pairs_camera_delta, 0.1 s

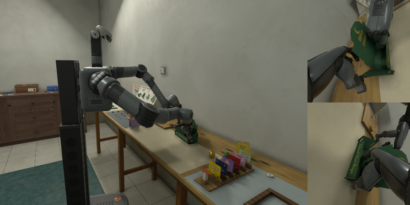R 239 243 1210, 38 91 17, -14 -12 98, 35, tips 17 11 122, 27 80 125, 6 45 63, -14 43 57. L 235 176 1356, 5 98 18, -85 -6 53, 31, tips 17 -14 108, 27 -79 110, 6 -44 75, -13 -40 66. Base. Camera 518, 2 -98 -21

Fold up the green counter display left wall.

R: position x=+1 y=+15 z=-1 rotation rx=-1.9 ry=+0.1 rz=+0.4 grip=-15 thumb thumb_x=+1 thumb_y=+8 thumb_z=+0 index index_x=+0 index_y=-6 index_z=+0 middle middle_x=+0 middle_y=+0 middle_z=+0 ring ring_x=+0 ring_y=+0 ring_z=+0 | L: position x=+9 y=+4 z=-16 rotation rx=-1.7 ry=-0.3 rz=+0.3 grip=-1 thumb thumb_x=+2 thumb_y=-1 thumb_z=+0 index index_x=+0 index_y=+0 index_z=+1 middle middle_x=+0 middle_y=+0 middle_z=+0 ring ring_x=+0 ring_y=+0 ring_z=+0 | base forward=+0 left=+0 turn_left=+0.0
